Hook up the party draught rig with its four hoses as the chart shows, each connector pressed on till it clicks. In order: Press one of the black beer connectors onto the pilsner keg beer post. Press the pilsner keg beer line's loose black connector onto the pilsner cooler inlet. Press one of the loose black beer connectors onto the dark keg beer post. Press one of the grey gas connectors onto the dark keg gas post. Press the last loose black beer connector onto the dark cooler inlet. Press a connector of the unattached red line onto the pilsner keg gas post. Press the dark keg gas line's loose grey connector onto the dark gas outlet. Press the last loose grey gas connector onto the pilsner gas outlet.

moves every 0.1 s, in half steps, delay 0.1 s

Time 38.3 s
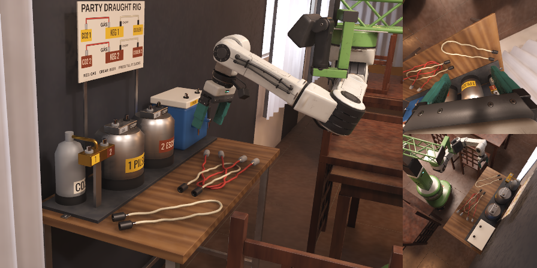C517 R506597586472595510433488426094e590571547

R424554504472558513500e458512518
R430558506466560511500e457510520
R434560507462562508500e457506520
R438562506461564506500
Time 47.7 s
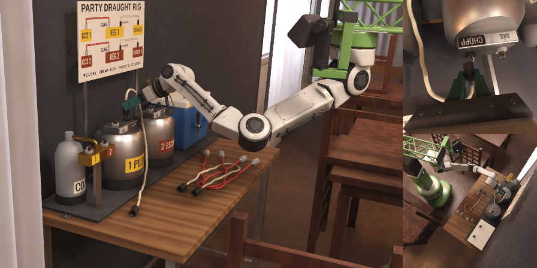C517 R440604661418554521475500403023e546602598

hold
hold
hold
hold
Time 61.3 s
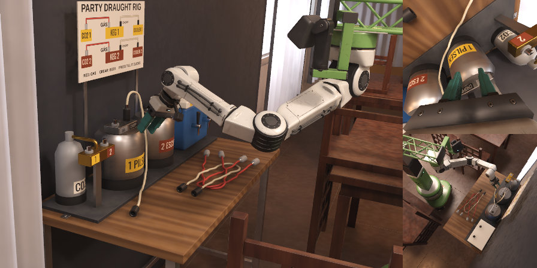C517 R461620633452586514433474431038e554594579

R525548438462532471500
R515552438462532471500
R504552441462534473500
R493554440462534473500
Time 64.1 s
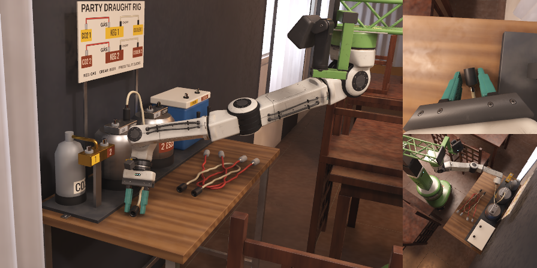C517 R459671591495590456401500511038e539591604

hold
hold
hold
hold
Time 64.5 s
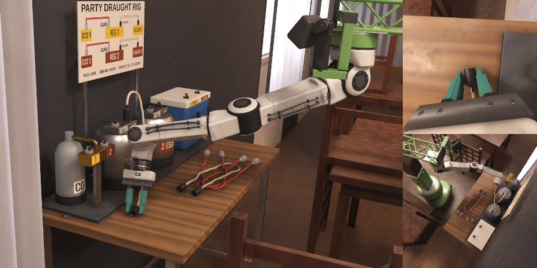C517 R458671591495590456401500511024e539591604

hold
hold
hold
hold
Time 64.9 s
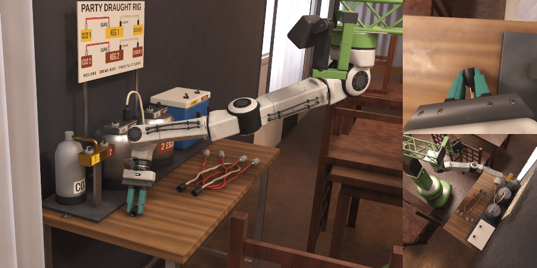C517 R458671591495590456401500511024e539591604

hold
hold
hold
R499484502502500501500
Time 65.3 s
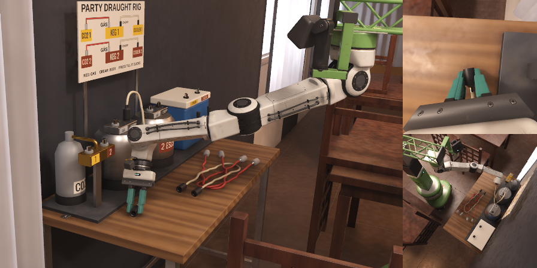C517 R458671591495590456401500511024e539591604

R501466504504498501500e502480478
R505448514507494504500
R512438532513492506500
R523440562521490508500
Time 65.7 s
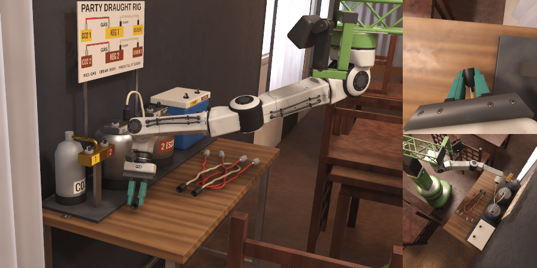C517 R459662594494592461400496508024e541587596

R534450590526486511500
R540458606528484512500e526504459
R542460613530484512500
R543460617530484512500
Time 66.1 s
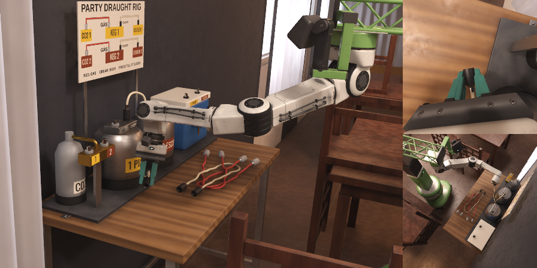C517 R467652615488597478401487496024e546588587

R545460618530484512500
R543458617530484512500
R543460617530484512500e510524501
R543460617530484512500e507524506
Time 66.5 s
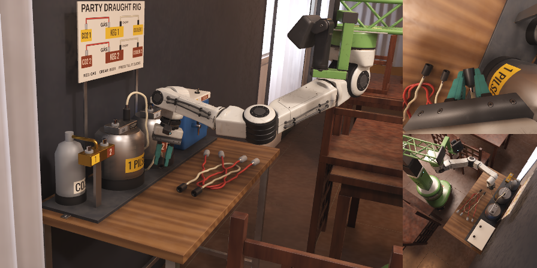C517 R477643639481598497404480481024e549593585

R541458617532484513500e503526511
R541458617532484513500
R539456616530484512500
R532456619530484512500
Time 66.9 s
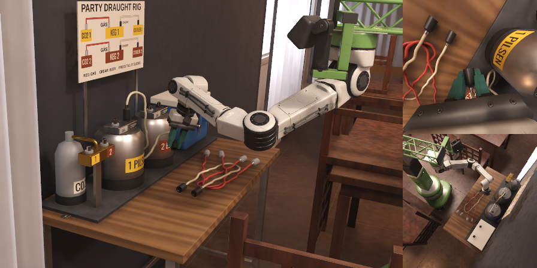C517 R485634663471594515409477465024e549599589

R525454623529484514500
R518456623529482514500e480514551
R513456622529484514500e479512554
R511456621531484515500e479512561
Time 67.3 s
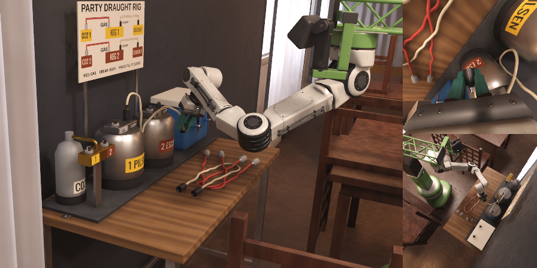C517 R489626686461588528416478451024e546602597

R511456621531484515500
R511454621529484514500
R511454621529484514500
R511454619529484514500e483502578
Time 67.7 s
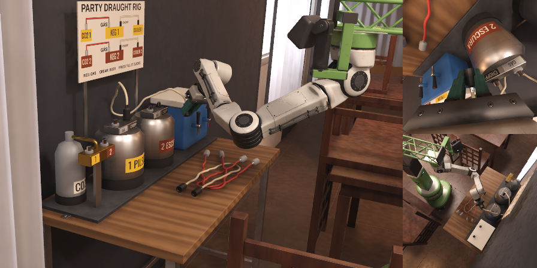C517 R492617711449576540424482437024e542604611

R509454619529484514500e485498579
R509454619529484516500
R510454617529484516500
R506460609527484514500
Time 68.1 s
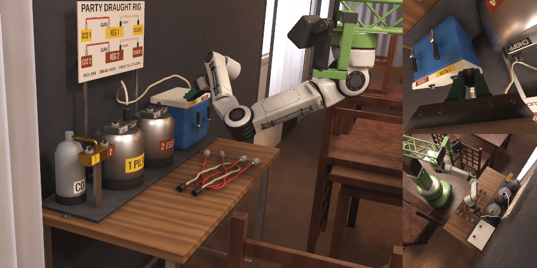C517 R494607739435559549435491425024e539604634

R498466599525486513500e501494581
R485484579520490512500
R472500557514492508500
R470510533509496505500
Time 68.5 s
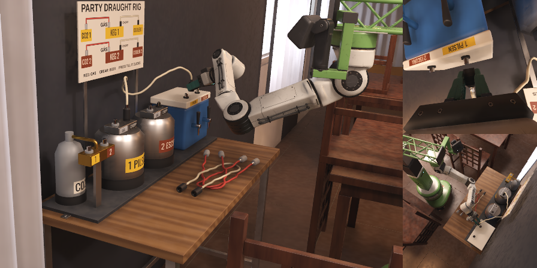C517 R493602756428547551441498419024e539603646

R476510518505498504500
R484506506
hold
hold
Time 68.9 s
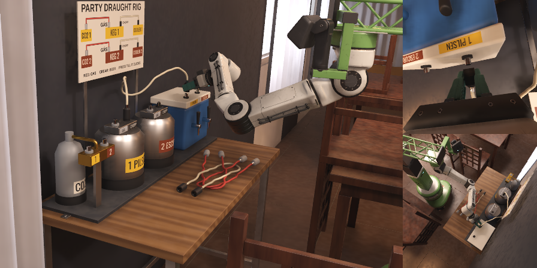C517 R488604760426544551443500418024e540604650

R501500498
hold
hold
hold
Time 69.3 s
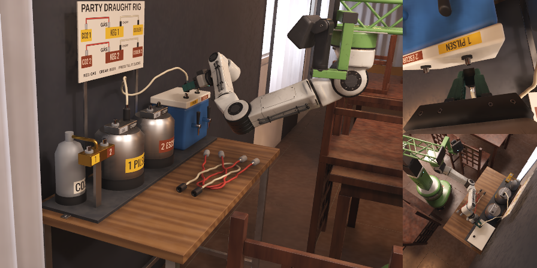C517 R488604759426544551443500418024e540604650

R501504498
R501508498
R501510498
R502512499
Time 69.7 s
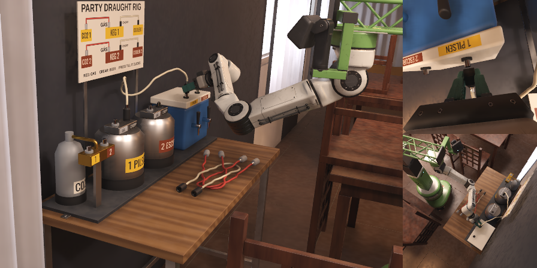C517 R488606759426544551443500418024e541605649

R502510499
R500508500
R501512498
R501514498
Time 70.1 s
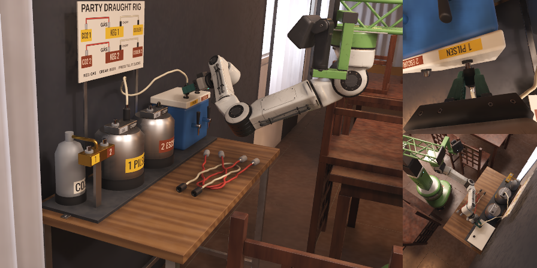C517 R488607759426543552443500418024e541606649

R503516497
R503514497
R503516497
R503520497
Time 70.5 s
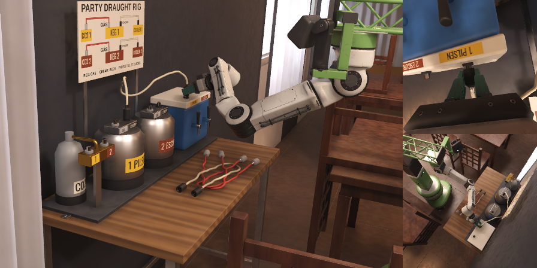C517 R488608759426542552442500418024e542607649

R503524497
R503526497
R504528495
hold
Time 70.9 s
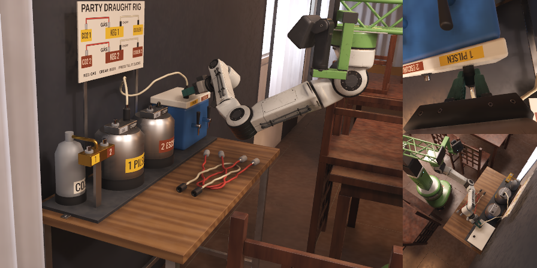C517 R488610759426541552442500418024e543609648

hold
R503520497
R503516497
R503510497
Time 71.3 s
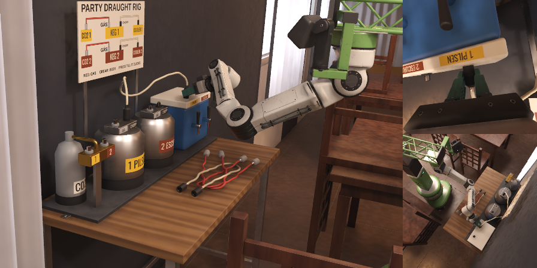C517 R488610759426542552442500418024e542609648

R503506497e496490501
R503500497e494488500
R503496497
R502492499
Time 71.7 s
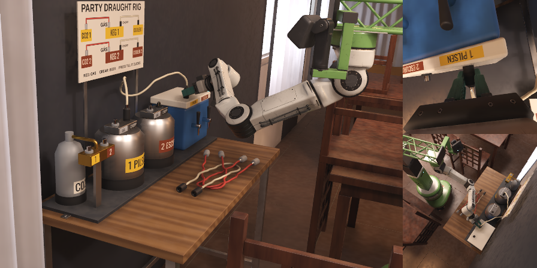C517 R488610759426544552443500418024e542607649

hold
hold
hold
hold
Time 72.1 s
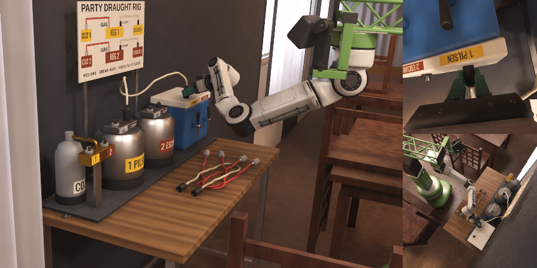C517 R488610759427544551443500418024e541607649

hold
hold
hold
R500498500500500500500
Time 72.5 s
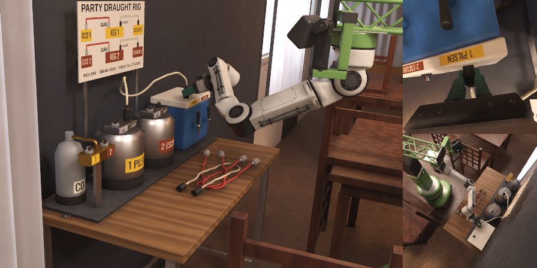C517 R488610759427544551443500418024e541607649

hold
hold
hold
R500498500500500500515
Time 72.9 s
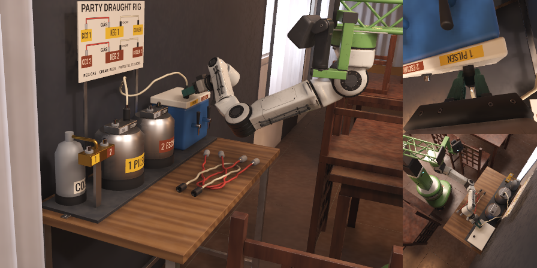C517 R488610759427545551443500418024e542607649

R500498500500500500514
hold
hold
hold
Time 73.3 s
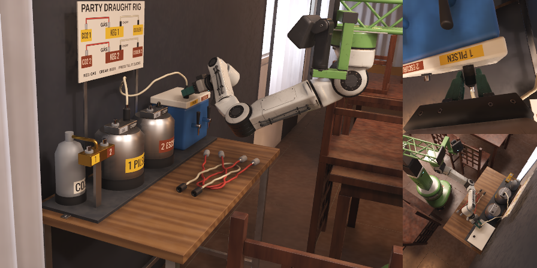C517 R488609759427545551443500418038e541606649

hold
hold
R508494494
R518486486501500502500
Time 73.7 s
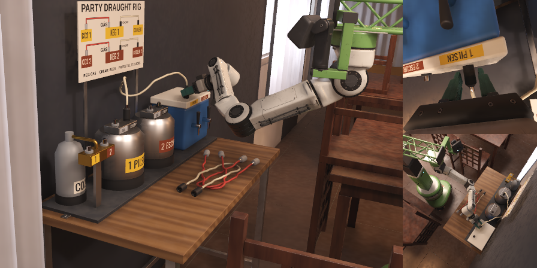C517 R488609759427545551443500418038e541606649

R528482474498502501500
R535484462492504498500
R532500442483510495500
R522522425472516490500e488488437
